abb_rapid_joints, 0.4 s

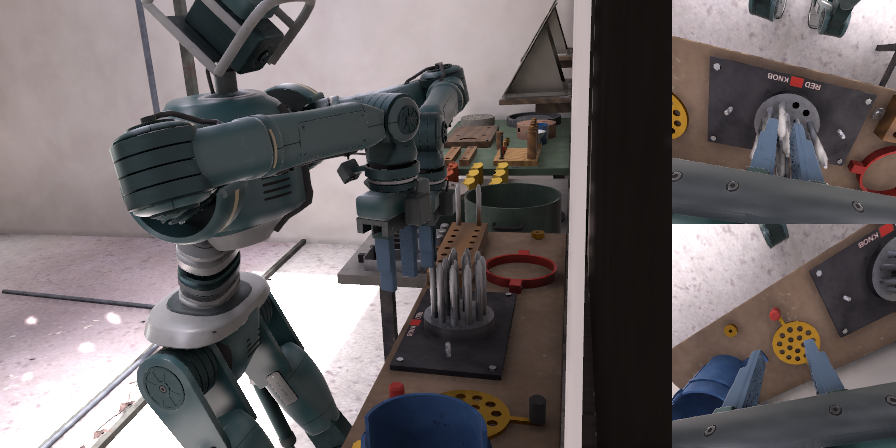R joints 121 59 -108 121 -73 89 -102, 374 -232 200, 1 0 -100, 30 95 0, 44. L joints 101 14 -96 106 -81 84 -90, 368 -11 140, 0 0 -100, 0 100 0, 15. Torso joints 406. Base. Camera 585 -1039 540, -33 90 -30, 94 32 -8
T_ROB_R: MoveAbsJ [120.7,58.5,-108.1,121.4,-72.7,88.9,-102.5], vmax, fine, tool0;
T_ROB_R: g_MoveTo 43.8;
T_ROB_L: MoveAbsJ [100.9,14.4,-96.1,105.9,-80.7,84.0,-89.9], vmax, fine, tool0;
T_ROB_L: g_MoveTo 14.9;
Set_torso [405.5];
Set_base [0.0,0.0,0.0];

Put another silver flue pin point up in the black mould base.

T_ROB_R: MoveAbsJ [120.6,58.5,-108.2,121.5,-72.8,88.8,-102.4], vmax, fine, tool0;
T_ROB_L: MoveAbsJ [104.2,22.3,-93.3,110.3,-77.0,87.6,-91.4], vmax, fine, tool0;
T_ROB_L: g_MoveTo 25.9;
